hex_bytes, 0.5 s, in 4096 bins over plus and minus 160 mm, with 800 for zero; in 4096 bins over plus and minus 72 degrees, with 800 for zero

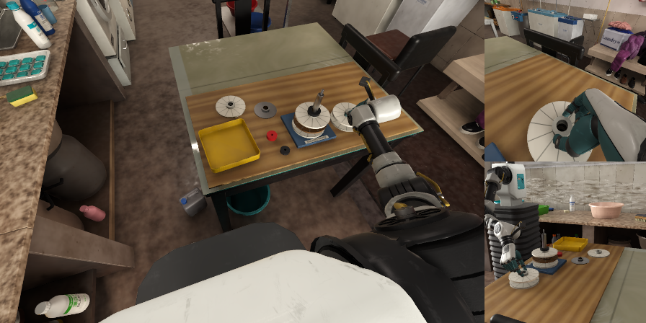R 448 610 602, -30 87 40, 80 0 60, 21, tips 15 21 124, 15 69 126, 7 45 63, -10 43 56, -22 42 51. Base. Camera 670, 0 86 51, 100 0 0

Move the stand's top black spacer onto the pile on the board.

91272F6538008008008F07FD74D8017FF8E58028007F78588037E18457FE7ED838800800800
